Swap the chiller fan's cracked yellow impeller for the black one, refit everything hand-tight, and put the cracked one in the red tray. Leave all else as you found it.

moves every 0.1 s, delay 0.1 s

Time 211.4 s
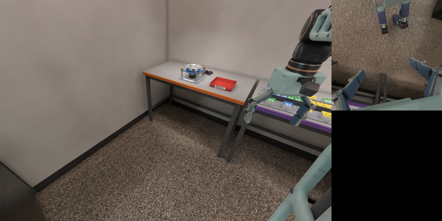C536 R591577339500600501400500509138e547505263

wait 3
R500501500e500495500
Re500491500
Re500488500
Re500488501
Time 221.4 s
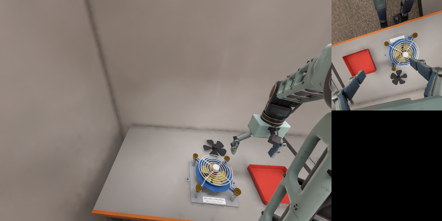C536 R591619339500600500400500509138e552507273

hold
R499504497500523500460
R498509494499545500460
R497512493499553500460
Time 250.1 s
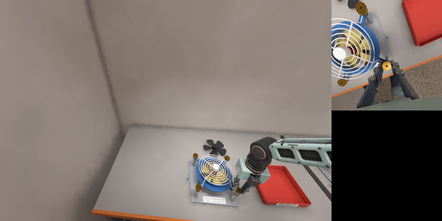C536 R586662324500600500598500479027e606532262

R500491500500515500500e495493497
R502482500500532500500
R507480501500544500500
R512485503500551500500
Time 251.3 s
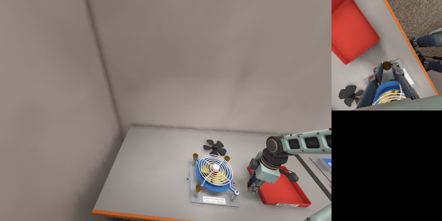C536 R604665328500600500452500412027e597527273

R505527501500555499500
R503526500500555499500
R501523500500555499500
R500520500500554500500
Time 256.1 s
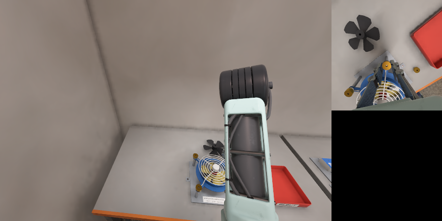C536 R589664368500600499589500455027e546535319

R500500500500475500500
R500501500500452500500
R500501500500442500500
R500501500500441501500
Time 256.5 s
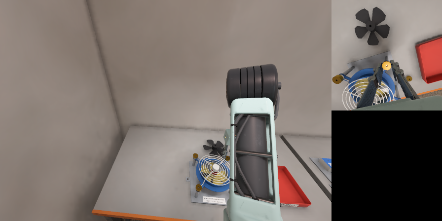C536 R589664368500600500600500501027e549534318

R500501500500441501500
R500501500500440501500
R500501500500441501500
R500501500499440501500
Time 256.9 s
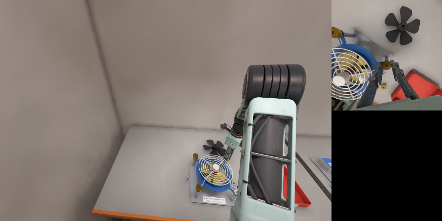C536 R589664368501600500562499579027e557532315

R499501500499440501500e523499491
R499501500499440501500
R499501500499440501500
R499501500499440501500
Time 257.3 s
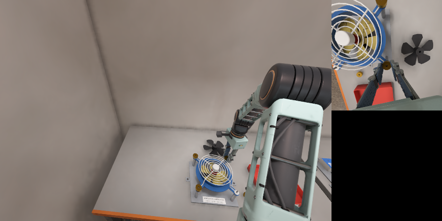C536 R589664368501600501477499597027e566531311

R499501499498441501500
R499501499498441501500
R500501499498440501500
R500501499499441501500
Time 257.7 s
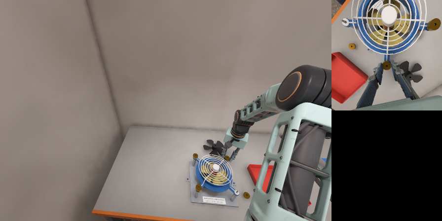C536 R589664368500600501410500543027e574532307

R500501499499440500500e522506491
R500501499499441500500
R500501499499440501500
R500501499499441501500
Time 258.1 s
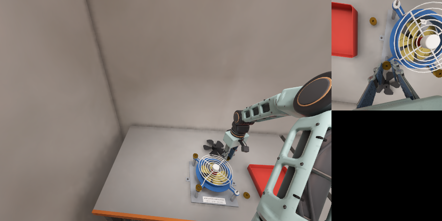C536 R589664368500600500410501456027e583534304

R500501499499440501500
R500501499499441501500
R500501499499441501500
R500501500499441501500e522514491
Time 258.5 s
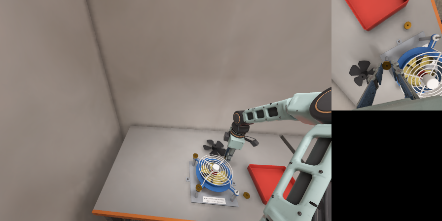C536 R589664368501600500478501402027e591537300

R500501500499440501500
R500501500499441501500
R500501500499441500500
R500501500499444500500
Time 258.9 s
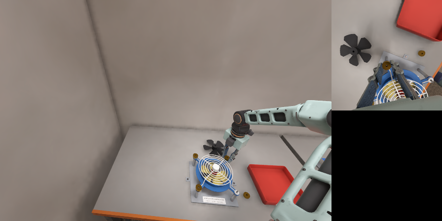C536 R589664368500600500563500422027e599543297

R500501501499465500500
hold
hold
R500501501500500500500
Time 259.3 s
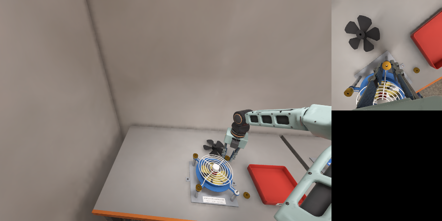C536 R589664368500600500589500455027e603546296

hold
hold
R500501501500501500510
R500501501500501500508
hold
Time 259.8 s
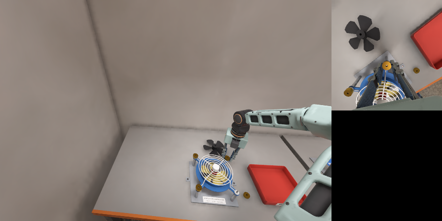C536 R589664368500600500589500455030e603546295

hold
R500500499500505500500
R500500500500525500500e496496502
R500500500500547500500
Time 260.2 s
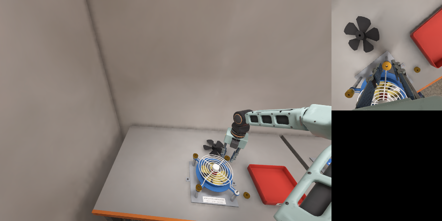C536 R589664368500600500586500449035e603546296

R500500500500558500500
R500500500500559500500
R500499500500559499500
R500499500500560499500
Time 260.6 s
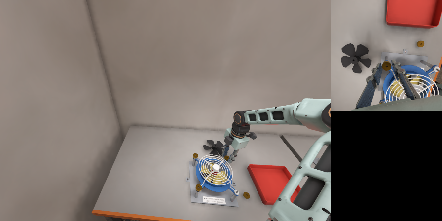C536 R589664368500600500518500402035e597541298

R500500500500559500500e484491507
R500500500500560500500
R500500500500560500500
R499500500500560499500
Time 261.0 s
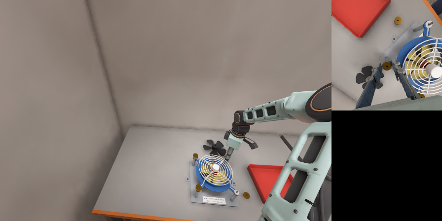C536 R589664368500600500434500425035e589537301

R500500500500560499500
R500500500500560500500
R500500500500560500500e484496506
R500500500500559500500
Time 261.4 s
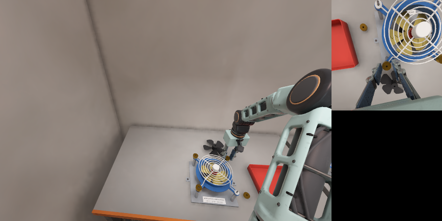C536 R589664368500600500400500505035e580533305

R500500500500559499500
R500499500500560499500
R500500500500560500500
R500500499500560500500
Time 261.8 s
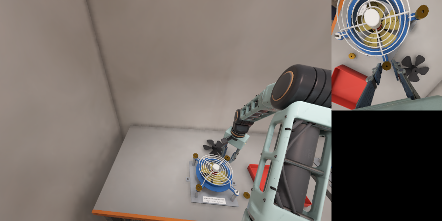C536 R589664368500600500441500581035e572532308

R500500500500560499500
R500500500500560499500
R500500500500560500500e484500507
R500500500500560500500
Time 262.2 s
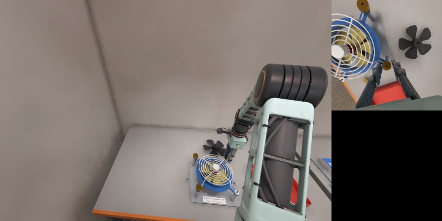C536 R589664368500600500527500596035e563531312

R500500500500560499500
R499501500500559499500
R500500499500560499500
R501500499500560499500e483504507
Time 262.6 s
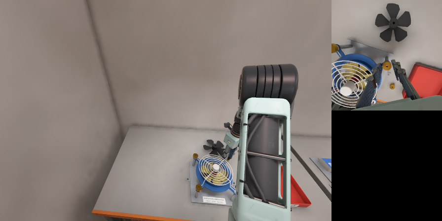C536 R589664368500600500592500539035e555532316

R500500500500559500500
R500500500500555500485
R500500501500534499500
R500500500500512499500
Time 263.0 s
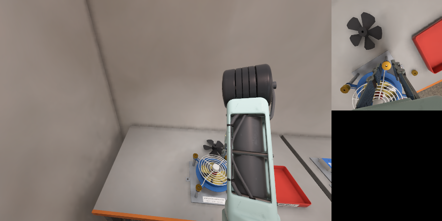C536 R589664368500600500591500459029e548535319

R500500500500502500500
hold
R500500500500499500492
R500500500500495500500
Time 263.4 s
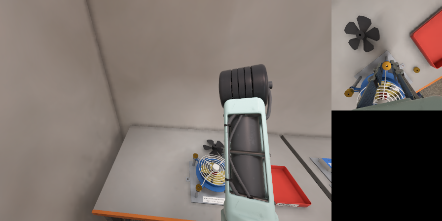C536 R589664368500600500589500454027e546535319

R500500500500475500500
R500500499500453500500
R500500500500442501500
R500500500499440501500
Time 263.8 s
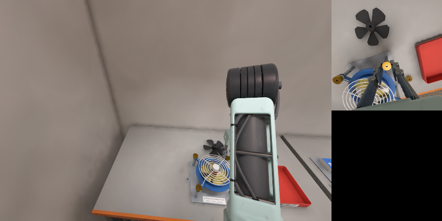C536 R589664368500600500600500500027e549534318

R500500500499440501500
R500500500500441501500
R500501500500441501500e524497490
R500501500499440501500
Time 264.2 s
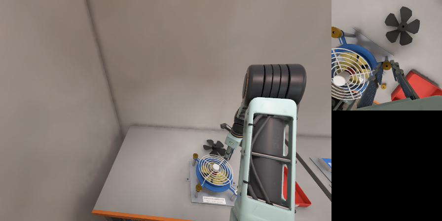C536 R589664368501600500562499578027e557532314

R500501500499440501500
R500501500499440501500
R500501500499441501500
R500501500499441501500
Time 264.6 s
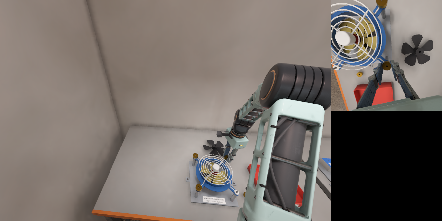C536 R589664368501600501477499597027e566531311

R500501500498440501500
R500501500498440501500
R500501499499440500500
R500501499500440500500e522505491
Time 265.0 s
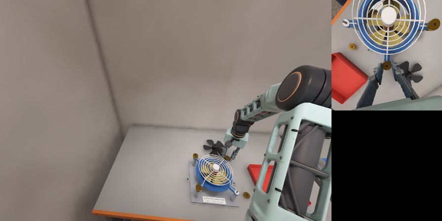C536 R589664368500600500410500543027e574532307

R500501499500441501500
R500501499499440501500
R500501499499440500500
R500501499500441501500
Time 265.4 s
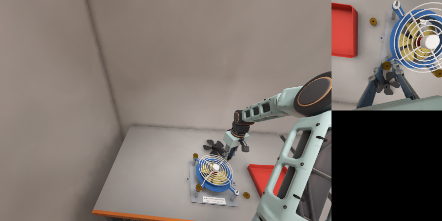C536 R589664368500600500410500456027e583534304

R500501499499440501500
R500501500499440500500
R500501500499441501500e522512491
R500501500499440501500
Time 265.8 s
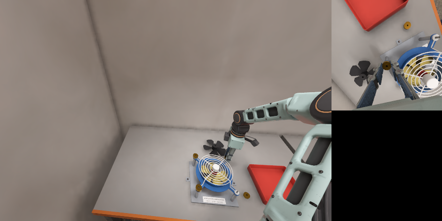C536 R589664368501600500478500402027e591537300

R500501500499440501500
R500501500499441501500
R500501500499441500500
R500501500500444500500e517515493
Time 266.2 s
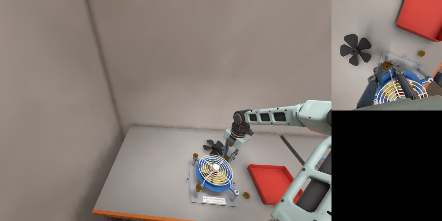C536 R589664368500600500563500422027e599543297

R500501500500465500500
hold
hold
R500501500500500500500
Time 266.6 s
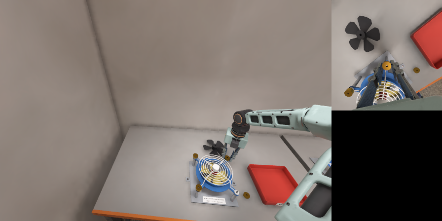C536 R589664368500600500589500455027e604547295

hold
R500501500500500500510
R500501500500500500508
hold
hold
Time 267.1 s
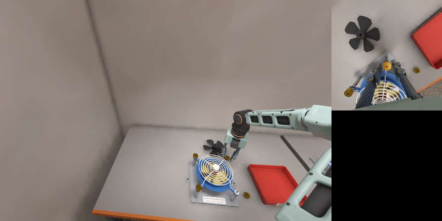C536 R589664368500600500589500455035e604547295

R500500500500504500500
R500500500500525500500
R500499500500547500500
R500499501500557500500
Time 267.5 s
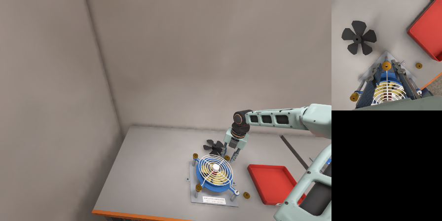C536 R589664368500600500575500433035e602545296

R500500500500559500500e484489507
R500500500500560500500
R500500500500560500500
R500500500500560499500
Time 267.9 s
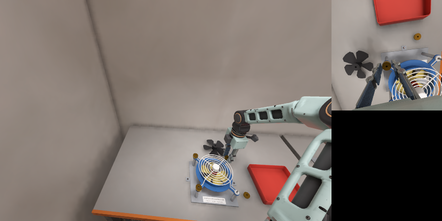C536 R589664368500600500496500400035e595540299

R500500500500561499500
R500499500500560500500
R500500500500560500500e484493507
R500500500500559500500
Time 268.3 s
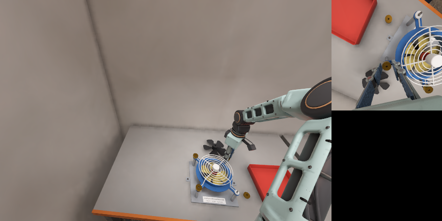C536 R589664368500600500419500441035e586535302

R500500499500560500500
R500499500500560499500
R500500500500560499500
R499500501500559500500
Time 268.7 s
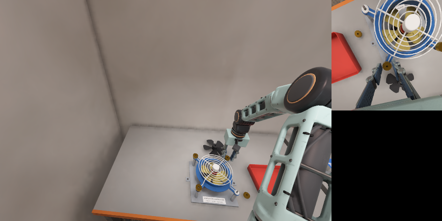C536 R589664368500600500404500527035e578533306

R500500500500559500500
R500500500500559500500e484498507
R500500500500559499500
R500500499500559499500
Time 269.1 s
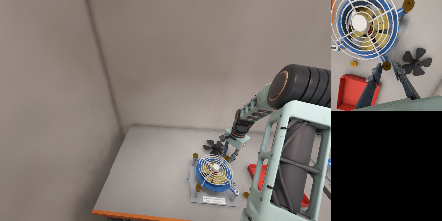C536 R589664368500600500461500592035e570531309

R499500500500560500500
R500500500500560500500
R501500500500560499500
R500500500500559499500e483502507
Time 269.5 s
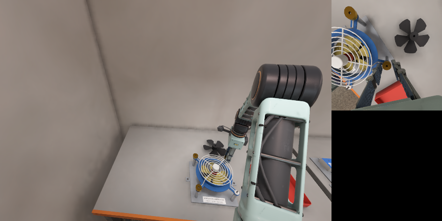C536 R589664368500600500548500588035e561531313

R499500500500560500500
R500500499500559500500
R500500500500560499500
R500500500500559499500
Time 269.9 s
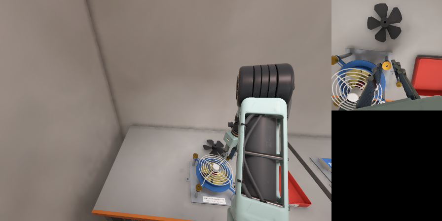C536 R589664368500600500598500518035e554533316

R500500500500556499485
R500500500500534500500
R500500500500512500500
hold
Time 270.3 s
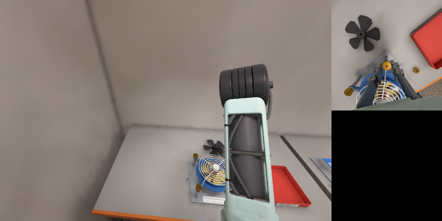C536 R589664368500600500589500455028e546535319

hold
R500500500500500500492
R500501500500496500500
R500501500500475500500
